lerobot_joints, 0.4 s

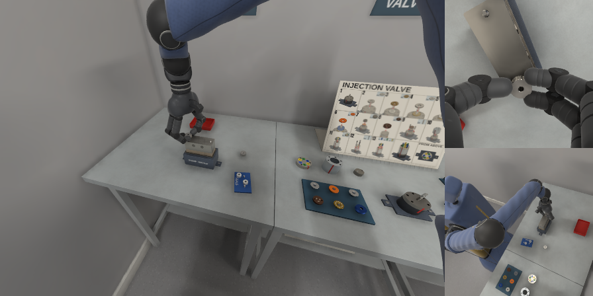R joints 133 4 -114 107 -57 34 54, 624 155 117, 0 0 -100, -76 65 0, 12, tips 0 -19 157, 15 15 158, -15 17 159. Torso joints 504. Base. Head 3 40. Camera 140 2 479, 76 4 -65, 5 -100 0
{"j1.pos": 132.5, "j2.pos": 4.2, "j3.pos": -114.4, "j4.pos": 107.1, "j5.pos": -57.4, "j6.pos": 34.4, "j7.pos": 54.0, "grip.pos": 8, "thumb_x.pos": 0.0, "thumb_y.pos": -18.8, "thumb_z.pos": 157.3, "index_x.pos": 15.2, "index_y.pos": 15.1, "index_z.pos": 158.5, "middle_x.pos": -15.2, "middle_y.pos": 17.0, "middle_z.pos": 159.1, "t1.pos": 504.3, "forward.pos": 0.0, "left.pos": 0.0, "turn_left.pos": 0.0, "pan.pos": 3.0, "tilt.pos": 40.1}

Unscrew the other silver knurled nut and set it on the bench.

{"j1.pos": 137.0, "j2.pos": 2.2, "j3.pos": -119.9, "j4.pos": 107.6, "j5.pos": -49.0, "j6.pos": 36.6, "j7.pos": 9.8, "grip.pos": 0, "thumb_x.pos": 0.0, "thumb_y.pos": -12.2, "thumb_z.pos": 153.7, "index_x.pos": 15.2, "index_y.pos": 11.7, "index_z.pos": 157.0, "middle_x.pos": -15.2, "middle_y.pos": 10.5, "middle_z.pos": 156.6, "t1.pos": 504.1, "forward.pos": 0.0, "left.pos": 0.1, "turn_left.pos": 0.0, "pan.pos": 3.2, "tilt.pos": 40.2}
